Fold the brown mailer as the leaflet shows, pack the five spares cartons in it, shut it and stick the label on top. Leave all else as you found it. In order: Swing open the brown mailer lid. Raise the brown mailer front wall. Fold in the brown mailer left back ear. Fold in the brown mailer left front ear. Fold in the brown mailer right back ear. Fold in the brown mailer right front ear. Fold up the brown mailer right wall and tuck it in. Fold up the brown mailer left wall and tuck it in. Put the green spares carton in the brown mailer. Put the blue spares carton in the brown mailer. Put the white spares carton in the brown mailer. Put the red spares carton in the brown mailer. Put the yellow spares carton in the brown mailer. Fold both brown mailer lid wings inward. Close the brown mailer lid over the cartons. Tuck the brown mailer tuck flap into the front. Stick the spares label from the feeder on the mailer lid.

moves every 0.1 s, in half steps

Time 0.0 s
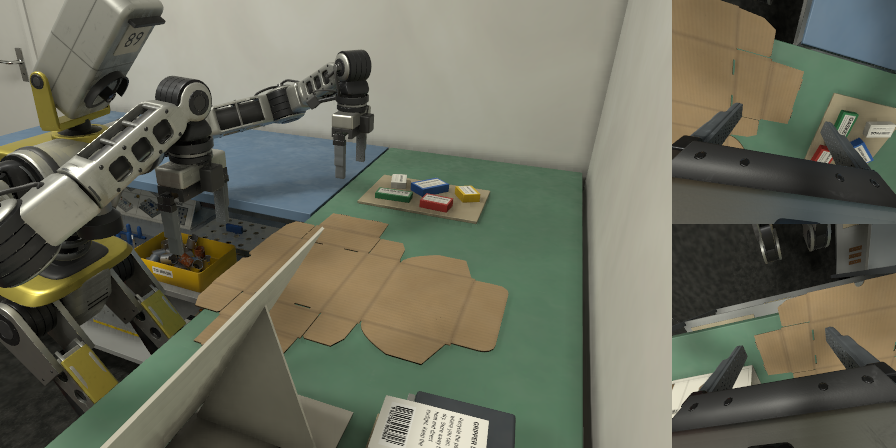C526 R448593432500600500540500592110e406570383 L511594514500600500539500592110e471570566

hold
R500496500 L500496500
R500488500e500488500 L500488500e500488500
R500476500e500474500 L500476500e500476500
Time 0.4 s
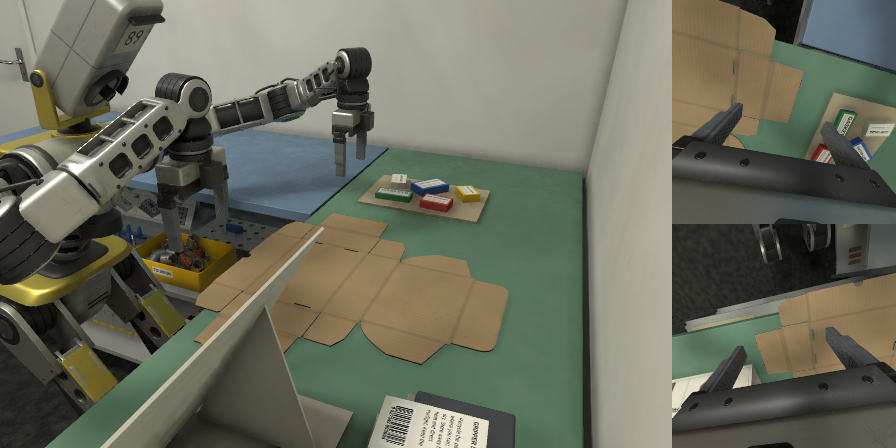C526 R448592432500600500540500592110e406569383 L511592514500600500539500592110e472569566

R500464500e500464500 L500464500e500464500
R500456500e500458500 L500456500e500458500
R500446500e502450501 L500446500e499452497
R500446500e502450501 L500448500e499452497
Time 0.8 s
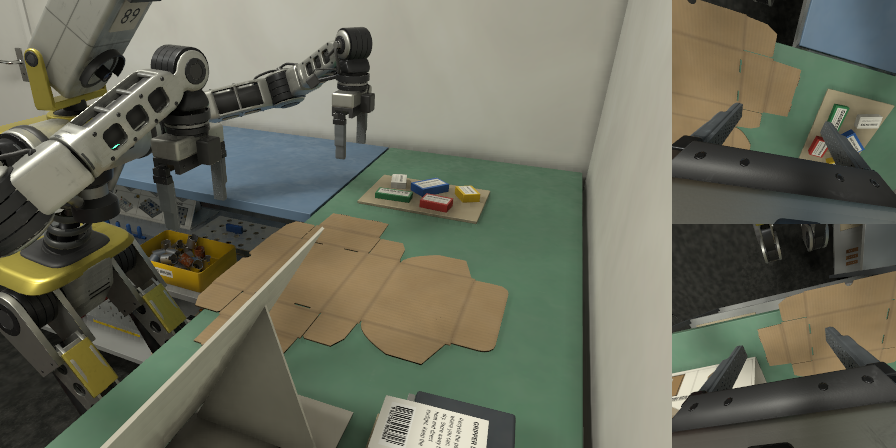C526 R448583432500600500540500592110e406560383 L511583514500600500539500592110e472560566

R500454500e500456500 L500454500e500454500
R500456500e500456500 L500456500e500454500
R500456500e500456500 L500456500e500456500
R500456500e500456500 L500456500e500456500
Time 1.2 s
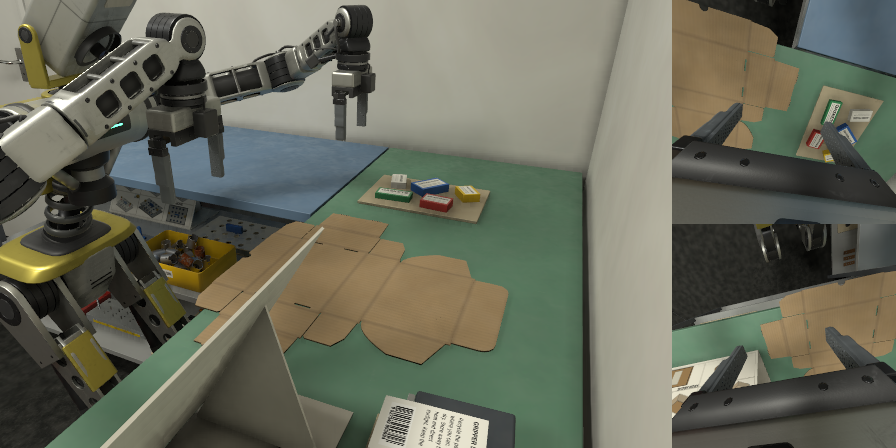C526 R448571432500600500540500592110e406550383 L511572514500600500539500592110e472550566

R500458500e500458500 L500458500e500456500
R500462500e500460500 L500460500e500460500
R500462500e500460500 L500460500e500462500
R500460500e500460500 L500460500e500460500
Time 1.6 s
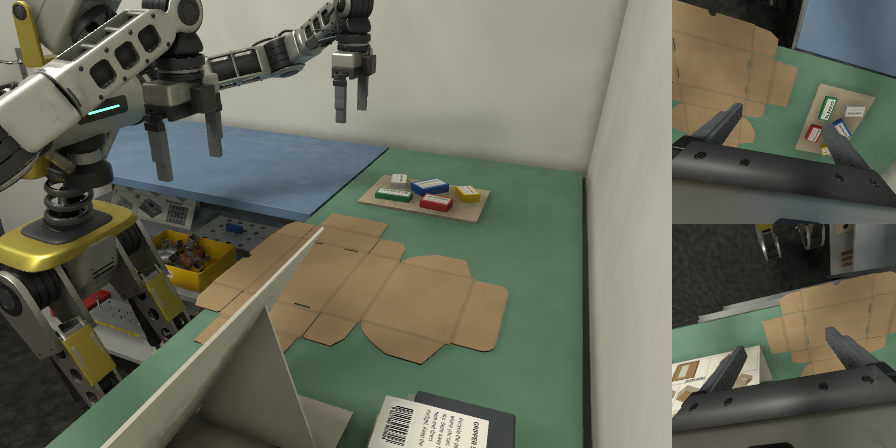C526 R448563432500600500540500592110e406541383 L511563514500600500539500592110e472541566

R500460500e500460500 L500462500e500460500
R500462500e500462500 L500462500e500460500
R500462500e500462500 L500462500e500462500
R500464500e500462500 L500462500e500462500
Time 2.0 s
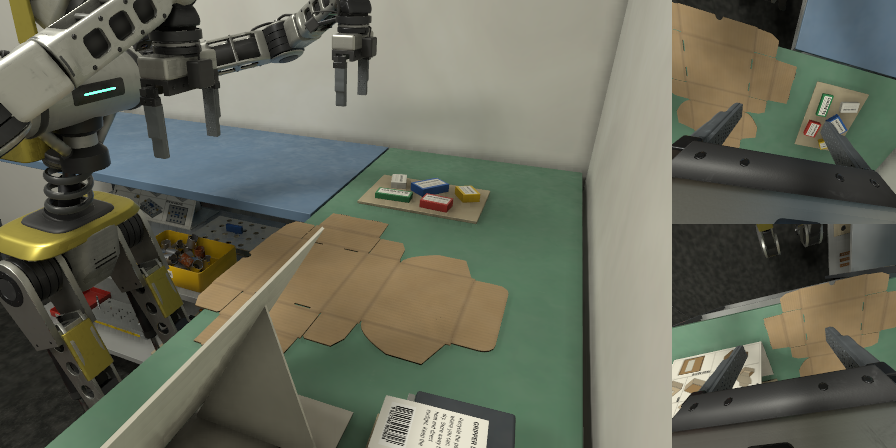C526 R448554432500600500540500592110e406533383 L511555514500600500539500592110e472533566

R500464500e500462500 L500464500e500464500
R500470500e499466497 L500470500e501466503
R500480500e499474497 L500480500e499474504
hold
